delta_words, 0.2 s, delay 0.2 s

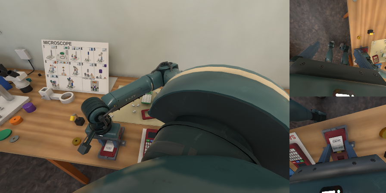R -144 474 228, 0 100 0, -99 0 13, 43. L -423 166 78, 0 100 0, 55 0 84, 110. Base. Head -57 43. Camera 1286, 0 68 73, 100 0 0

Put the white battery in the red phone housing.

R right 1 up 5 tipaway 0 open 9 L right 0 B500500500 E500500
